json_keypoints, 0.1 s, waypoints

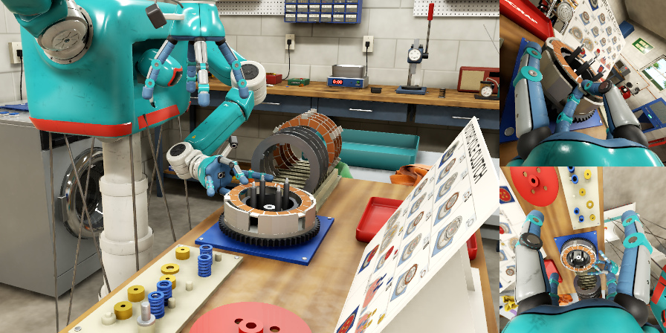R 382 -405 1151, -1 0 -100, -50 87 0, 126, tips 0 -73 123, 72 0 123, 0 72 123, -72 0 123. L 385 -164 929, 86 -52 -3, 3 -1 100, 0, tips 0 6 122, 76 0 122, 0 -4 122, -85 0 118. Base. Camera 658 -1074 1242, -26 92 -28, 96 28 2
{"right": {"points": [383.0, -404.6, 1270.6, 418.2, -468.0, 1150.3, 345.5, -341.2, 1151.0], "thumb": [0.0, -72.6, 123.2], "index": [72.4, 0.0, 123.3], "middle": [0.0, 72.4, 123.3], "ring": [-72.4, 0.0, 123.3]}, "left": {"points": [282.7, -102.3, 932.4, 385.7, -164.3, 938.5, 385.2, -164.0, 918.6], "thumb": [0.0, 5.6, 122.1], "index": [75.6, 0.0, 122.3], "middle": [0.0, -4.4, 122.1], "ring": [-84.8, 0.0, 117.7]}, "base": [0.0, 0.0, 0.000]}

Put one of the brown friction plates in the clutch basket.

{"right": {"points": [383.0, -405.5, 1270.4, 417.7, -469.1, 1150.0, 346.1, -341.8, 1150.8]}, "left": {"points": [281.6, -102.6, 920.2, 384.5, -164.9, 926.7, 383.9, -164.5, 905.8], "thumb": [0.0, -19.6, 100.9], "index": [75.4, 0.0, 122.4], "middle": [0.0, 29.8, 87.0], "ring": [-84.8, 0.0, 117.8]}}
